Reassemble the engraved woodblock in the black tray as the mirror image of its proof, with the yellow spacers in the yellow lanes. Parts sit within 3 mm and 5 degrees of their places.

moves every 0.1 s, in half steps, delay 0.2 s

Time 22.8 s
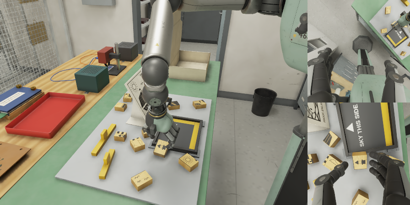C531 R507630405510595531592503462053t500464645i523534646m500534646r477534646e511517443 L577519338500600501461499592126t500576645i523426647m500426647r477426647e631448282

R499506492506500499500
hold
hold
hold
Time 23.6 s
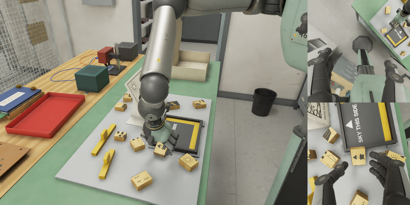C531 R506632401512591539593504462053t500464645i523535646m500535646r477535646e513519427 L577519338500600501461499592126t500576645i523426647m500426647r477426647e631448282

R503522513t500505500i500495500m500495500r500495500
R505514507
Rt500505500i500495500m500495500r500495500
Rt500505500i500495500m500495500r500495500
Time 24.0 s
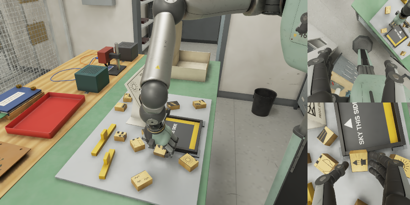C531 R506639404512592538593504462048t500466645i523532647m500532647r477532646e513522429 L577519338500600501461499592126t500576645i523426647m500426647r477426647e631448282

Rt500504499i500498500m500498500r500498500
Rt500511497i500495499m500495499r500495499
R502496501t500519494i500491498m500491498r500491498
R502480501t500519494i500490498m500490498r500490498
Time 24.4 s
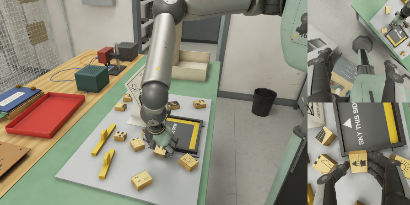C531 R507639404512592538593504462041t500470645i523528647m500528647r477529647e513523429 L577519338500600501461499592126t500576645i523426647m500426647r477426647e631448282

R500464503i500489498m500489498r500489498
R504460508496500502500t500516496i500490498m500490498r500490498
R504462517490498502500i500491498m500491498
R506472531485496503500t500515496r500491498
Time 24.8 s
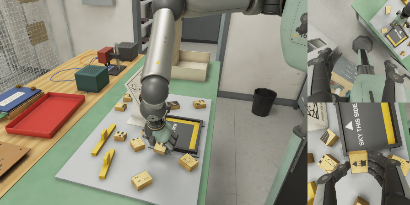C531 R507635405511592538593504462038t500472644i523528647m500528647r477528647e512520430 L577519338500600501461499592126t500576645i523426647m500426647r477426647e631448282

R508480543478496505500t500514496i500492498m500492498r500492498
R511488556471494507500t500513496
R513496560465492508500t500513497i500493498m500493498r500493498e522500653
R512502554468492507500e532514643
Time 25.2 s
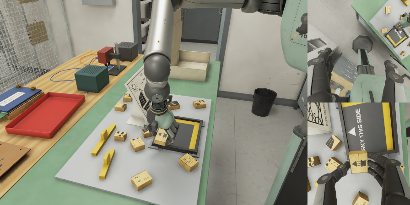C531 R508629411507597525594502465039t500471644i523528647m500528647r477528647e511514447 L577519338500600501461499592126t500576645i523426647m500426647r477426647e631448282

R512508546474494507500e537520619
R507510529482496506500e533522579
R504512517489498504500e523524548
R502506507
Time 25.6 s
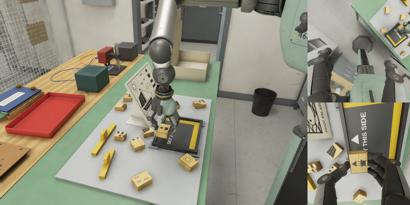C531 R510631422501600503595500469039t500471645i523527646m500527646r477528646e517515477 L577519339500600501461499592126t500576645i523426647m500426647r477426647e632448282

R502502501
hold
hold
hold
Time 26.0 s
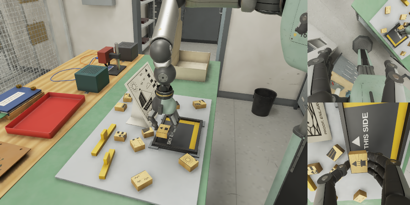C531 R510632424500600500595500470039t500471645i523527646m500527646r477528646e520518484 L577519338500600501461499592126t500576645i523426647m500426647r477426647e631448282

hold
R502500494503498500500
R503506490501496498500
R502518491
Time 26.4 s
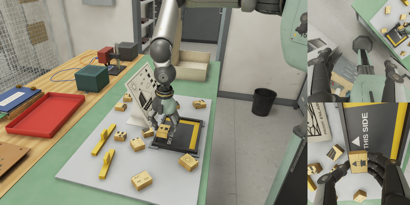C531 R510632424500600500595500470039t500471645i523527646m500527646r477528646e520518484 L577519338500600501461499592126t500576645i523426647m500426647r477426647e631448282

R501526498t500512497i500494499m500494499r500494499
R498526499t500509498i500495499m500495499r500495499
R495520496t500506499i500497500m500497500r500497500
R495514496t500502500i500499500m500499500r500499500
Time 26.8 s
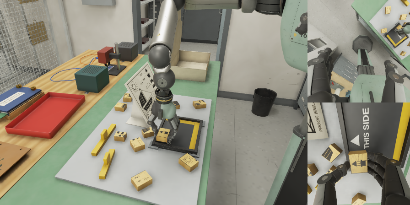C531 R510636422501600501596499471039t500471645i523527646m500527646r477528646e519520481 L577519338500600501461499592126t500576645i523426647m500426647r477426647e631448282

R500506497t500500499i500500499m500500499r500500499
Rt500499500i500500499m500500499r500500499
R503500500502500501500i500501500m500501500r500501500
Rt500499500r500502500
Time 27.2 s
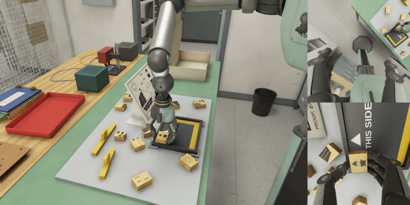C531 R509640422501600500596499472041t500469645i523528646m500528646r477528646e519522480 L577519338500600501461499592126t500576645i523426647m500426647r477426647e631448282

Rt500498499i500503500m500503500r500503500
Rt500498500i500502500m500502500r500504501
Rt500499500
R502498501
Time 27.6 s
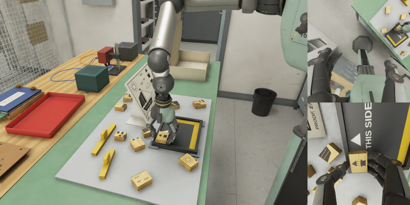C531 R509640422501600501596500472044t500468645i523530646m500530646r477529646e518522479 L577519338500600501461499592126t500576645i523426647m500426647r477426647e631448282

R503486500r500503501
R501470498t500499500i500501500m500501500r500504501
R497460487500504500500t500497500i500504500m500504500r500504500
R493460474500510500500r500502500
R484470450500520500500t500497500
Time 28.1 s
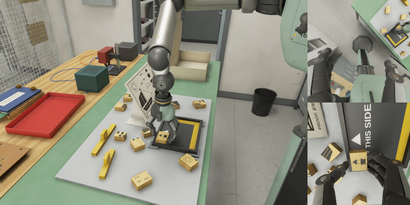C531 R509638422501600501596500472046t500467645i523531646m500531646r477532647e519521480 L577519338500600501461499592126t500576645i523426647m500426647r477426647e631448282

R473478423500530500500e473492429
R468488404500538500500
R461494390499542502500
R462498389500542500500
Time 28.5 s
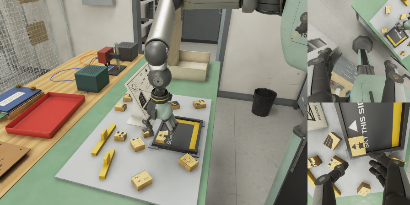C531 R506631414501600500592500461052t500465645i523534646m500534646r477535647e515519472 L577519339500600501461499592126t500576645i523426647m500426647r477426647e631448282

R462496389500542500500
R466500400499540502500
R472504415499534502500
R480508439499524502500
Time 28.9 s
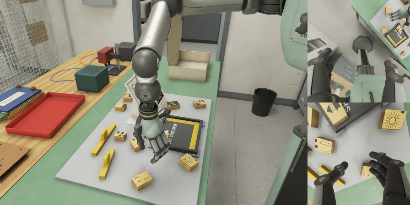C531 R497630389501600501575500434053t500464645i523534646m500534646r477535647e511522449 L577519338500600501461499592126t500576645i523426647m500426647r477426647e631447282

R487508466499514502500
R495506488499506502500
hold
R503498503
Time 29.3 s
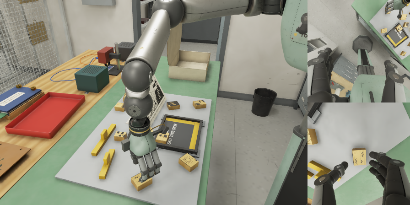C531 R491632372501600500558500418053t500464645i523534646m500535646r477535647e512526434 L577519338500600501461499592126t500576645i523426647m500426647r477426647e631447282

hold
R502500501
R501514498
R501530498
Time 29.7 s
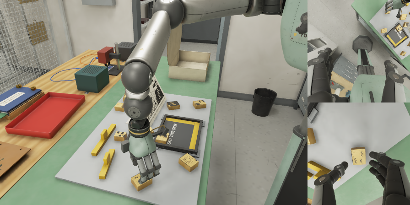C531 R490632371500600500557500418053t500464645i523534646m500535646r477535647e512526434 L577519338500600501461499592126t500576645i523426647m500426647r477426647e631448282

R503536500
R502534501t500501500i500499500m500499500r500498499
R500526503t500505500i500495500m500495500r500495499
R503516503r500495500e500506487
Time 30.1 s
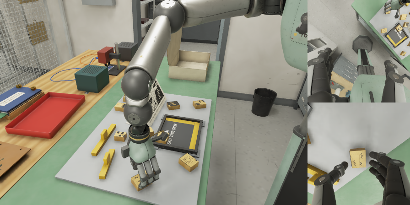C531 R490637371500600500557500418053t500464645i523534646m500535646r477535647e513530432 L577519338500600501461499592126t500576645i523426647m500426647r477426647e631448282

R502506501t500505500i500495500m500495500r500496500
Rt500505500i500495500m500495500r500496500
Rt500502500i500499500m500499500r500499500
Rt500507499i500497500m500497500r500497500
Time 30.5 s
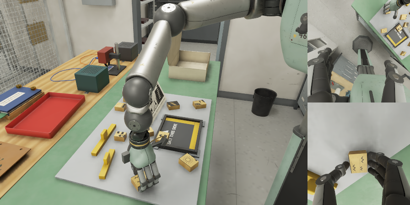C531 R490642371500600500557500418046t500467645i523531646m500531646r477531646e513531431 L577519338500600501461499592126t500576645i523426647m500426647r477426647e631448282

R502496501t500516495i500493498m500493498r500492498
R502482501t500523492i500488497m500488497r500488497
R503464503t500520493i500489497m500489497
R507450514502496501500t500519495i500489498m500489498
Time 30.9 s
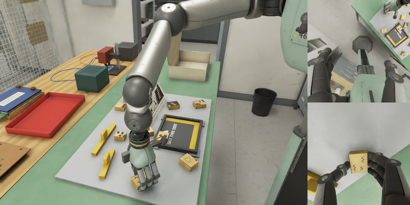C531 R490641371500600500557500418039t500471644i523528646m500528646r477528646e513531431 L577519338500600501461499592126t500576645i523426647m500426647r477426647e631448282

R513444529502492501500t500517495r500489498
R522452555500484500500i500490498m500490498
R530466579500478500500t500516496r500490498
R537482600500472500500t500515496i500491498m500491498r500491498
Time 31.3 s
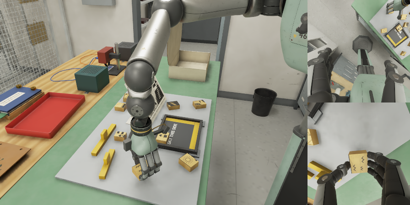C531 R492631375499600500561501421038t500472644i523527646m500528646r477528646e512525436 L577519338500600501461499592126t500576645i523426647m500426647r477426647e631448282

R542494615501466498500t500514496i500492498m500492498e509482606
R544498619501464498500r500492498e518480611
R545498615500466500500e524484603
R545500615500466500500t500513496
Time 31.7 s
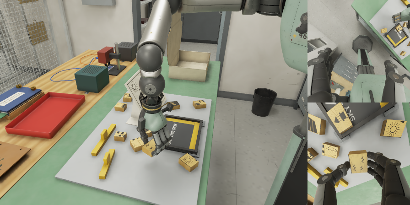C531 R500628398499600500577501437039t500471644i523527646m500528646r477528646e512520458 L577519338500600501461499592126t500576645i523426647m500426647r477426647e631448282

R543500611500466500500
R540506606501468498500t500513497
R536510589501472498500
R526516563500482500500
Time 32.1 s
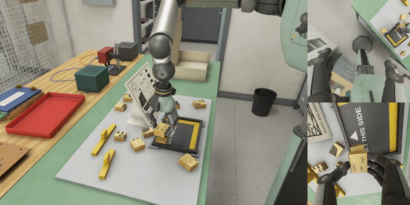C531 R509628423499600499591500459039t500471644i523527646m500527646r477528646e520517483 L577519338500600501461499592126t500576645i523426647m500426647r477426647e631448282

R515520538502490501500
R509512515503494500500
hold
R501498498500500500500
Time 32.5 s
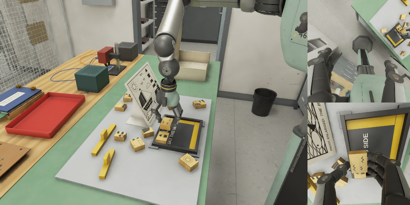C531 R514632436500600500596500471039t500471645i523527646m500527646r477527646e527519496 L577519339500600501461499592126t500576645i523426647m500426647r477426647e631448282

hold
hold
hold
hold
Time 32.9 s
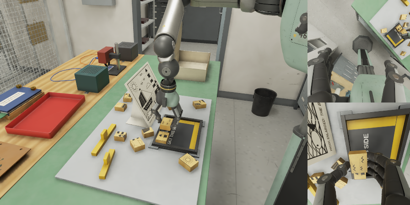C531 R514632436500600500596500471039t500471645i523527646m500527646r477527646e528519496 L577519338500600501461499592126t500576645i523426647m500426647r477426647e631448282

R503498497
hold
hold
hold
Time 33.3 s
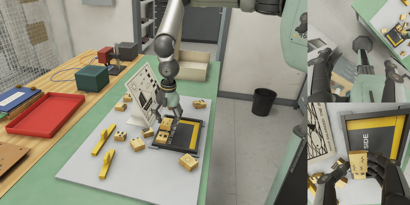C531 R514632436500600500596500471039t500471645i523527646m500527646r477527646e527519496 L577519338500600501461499592126t500576645i523426647m500426647r477426647e631448282

hold
R503514500
R503528497t500512497i500494499m500494499r500494499
R500530497t500510498i500495499m500495499r500495499
R494524495500498500500t500507499i500497500m500497500r500497500e488506483
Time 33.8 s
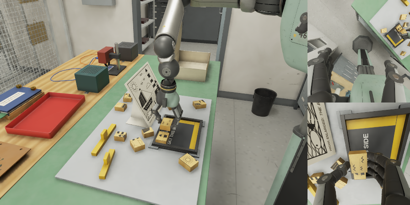C531 R514633435500600500596500471039t500471645i523527646m500527646r477527646e527520495 L577519338500600501461499592126t500576645i523426647m500426647r477426647e631448282

R497516497t500502500i500499500m500499500r500499500
R500504497t500500499i500500499m500500499r500500499
R501500498t500499500i500500499m500500499r500500499
Ri500501500m500501500r500501500
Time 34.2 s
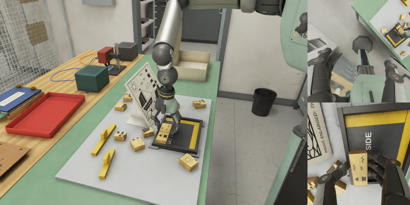C531 R513639435500600500596500472040t500470645i523528647m500528647r477528647e525522492 L577519338500600501461499592126t500576645i523426647m500426647r477426647e631448282

Rt500499500
Rt500498500i500502500m500502500r500502500
R501496498
R503482500
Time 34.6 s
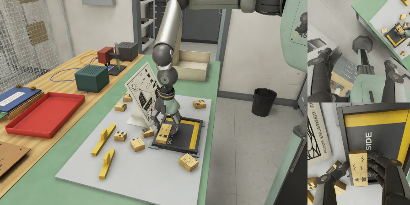C531 R513639435500600500596500472043t500468645i523529646m500529646r477529646e525522492 L577519338500600501461499592126t500576645i523426647m500426647r477426647e631448282

R504468498i500502500m500502500r500502500
R509462489500494500500t500496500i500504500m500504500r500504500
R513462475500484500500
R523470454500470500500
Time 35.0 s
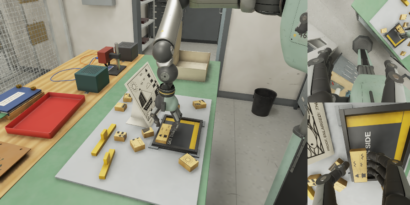C531 R513635434500600500596500472046t500467645i523531646m500531646r477531646e526520493 L577519338500600501461499592126t500576645i523426647m500426647r477426647e631448282

R530480432500456500500
R537488411502444501500e454492418
R542496405502440501500e453494399
R545498402500438500500
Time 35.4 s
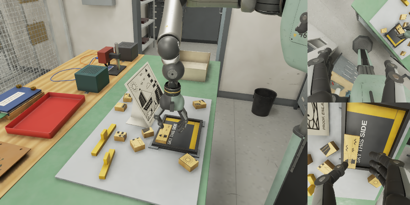C531 R518630422500600499600500499052t500464645i523534646m500534646r477534646e522518487 L577519339500600501461499592126t500576645i523426647m500426647r477426647e631448282

R543498403501438498500
R540502414500444500500
R534506427500452500500
R524508449500466500500
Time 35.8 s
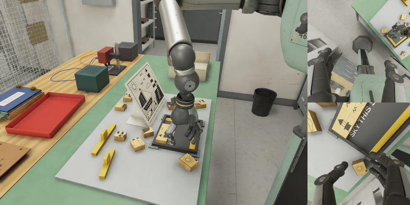C531 R527629401500600500589500545053t500464645i523534646m500534646r477534646e513518464 L577519338500600501461499592126t500576645i523426647m500426647r477426647e631448283

R514508470500480500500
R507506488
R504502498497498500500
R502498501
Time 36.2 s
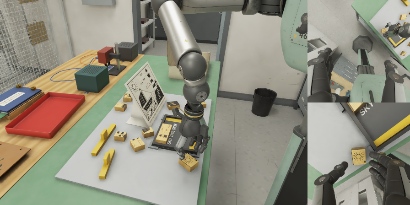C531 R531631391500600501577499564053t500464645i523534646m500534646r477534646e511520450 L577519338500600501461499592126t500576645i523426647m500426647r477426647e631448283

hold
hold
hold
R502516501e500504490
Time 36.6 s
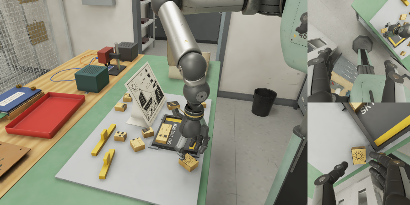C531 R531632391500600500576500564053t500464645i523534646m500534646r477534646e511520450 L577519338500600501461499592126t500576645i523426647m500426647r477426647e631448282

R503534503e501516486
R503538503502500501500e502528488
R503534503t500502500i500499500m500499500r500499500e502526491
R502526501500500500500t500505500i500496500m500496500r500496500
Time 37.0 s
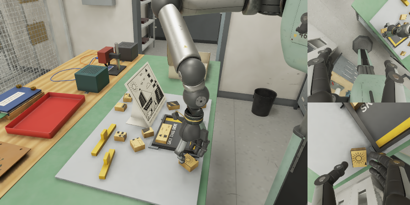C531 R531636391500600500576500564053t500464645i523534646m500534646r477534646e511522449 L577519338500600501461499592126t500576645i523426647m500426647r477426647e631448282

R503516500
Rt500505500i500496500m500496500r500496500
Rt500505500i500496500m500496500r500496500
R502498501t500505500i500496500m500496500r500496500
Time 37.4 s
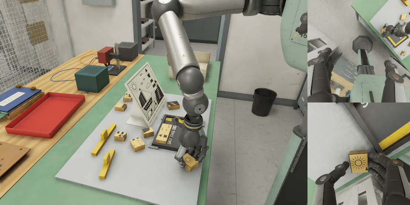C531 R531642391500600500577500564046t500467645i523531646m500531646r477531646e512526447 L577519338500600501461499592126t500576645i523426647m500426647r477426647e631448282

Rt500501499i500500501m500500501r500501500
Rt500510497i500496499m500496499r500496499
Rt500519494i500491498m500491498r500491498
Rt500523493i500488497m500488497r500488498
R502500504t500520494r500489498
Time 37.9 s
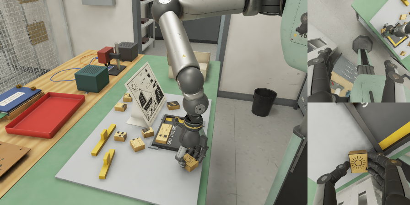C531 R531642391500600500577500564041t500470644i523529647m500529647r477529646e512526447 L577519338500600501461499592126t500576645i523426647m500426647r477426647e631448282

Rr500488498
Rt500517495r500489498
Rt500516495i500490498m500490498r500490498
Rt500515496r500491498
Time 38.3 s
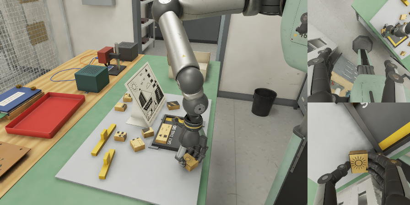C531 R531642391500600500577500564038t500473644i523528646m500529646r477529646e512526448 L577519338500600501461499592126t500576645i523426647m500426647r477426647e631448282

R502490501t500514496i500491498m500491498
R502474501m500492498r500492498
R499456507500504500500t500514496i500492498
R496444520500512500500t500513496
R492448548500522500500
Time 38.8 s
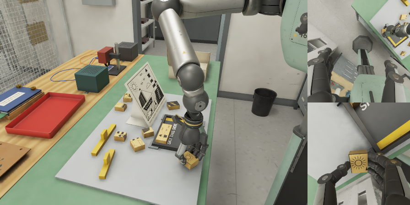C531 R531638392500600501577500564038t500472644i523528646m500528646r477528646e511525448 L577519338500600501461499592126t500576645i523426647m500426647r477426647e631448282

R485462578500536500500
R477476603500550500500e524482613
R473490620500558500500e538488627
R472498632500564500500e554494635
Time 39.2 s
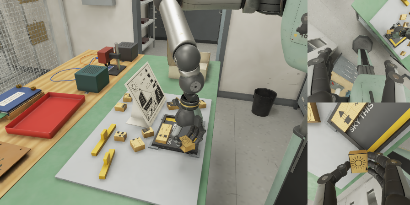C531 R528628404500600500589500546039t500472644i523528646m500528646r477528646e513518462 L577519338500600501461499592126t500576645i523426647m500426647r477426647e631448282

R471500629500564500500e566498627
R475502619500560500500e575512616
R479508607500552500500e573516591
R482514581500540500500e554512560
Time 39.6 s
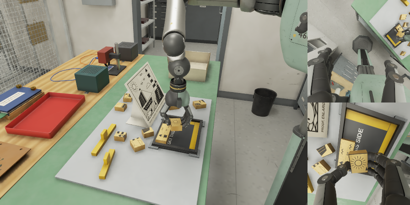C531 R522628429500600500600500505039t500472644i523528646m500528646r477528646e524517491 L577519338500600501461499592126t500576645i523426647m500426647r477426647e631448282

R488518552502526501500
R494514526502514501500
R498506509
R502500501
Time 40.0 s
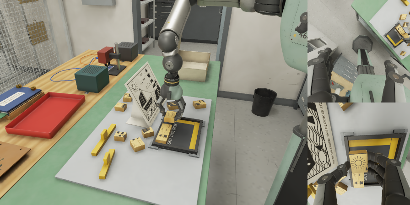C531 R518632448500600500596500473039t500472644i523528646m500528646r477528646e537519507 L577519339500600501461499592126t500576645i523426647m500426647r477426647e631448282

hold
hold
hold
hold
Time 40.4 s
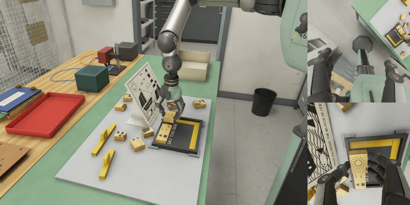C531 R518632449500600500596500472039t500472644i523528646m500528646r477528646e537520507 L577519338500600501461499592126t500576645i523426647m500426647r477426647e631448282

R503496497
hold
R503498497
hold
hold
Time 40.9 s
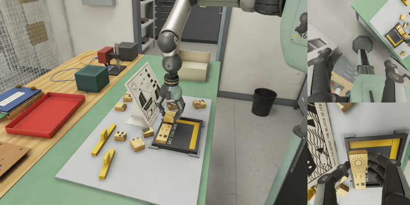C531 R518632449500600500596500472039t500472644i523528646m500528646r477528646e537520507 L577519338500600501461499592126t500576645i523426647m500426647r477426647e631448282

R502514501500500497500
R500530500
R497532497500500497500t500510498i500494499m500494499r500494499
R494524495t500507498i500496499m500496499r500496499
